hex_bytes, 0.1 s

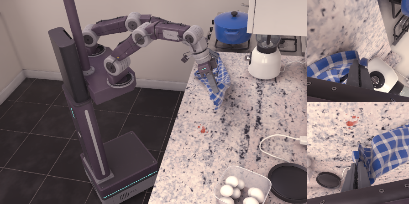R 183 923 1208, 33 92 -22, 19 17 97, 5. L 258 1079 1724, 79 60 -13, 61 -76 24, 2. Camera 1139, -6 62 78, 100 10 0

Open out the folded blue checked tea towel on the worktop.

800800800800800800FFF800800800800800800FF5
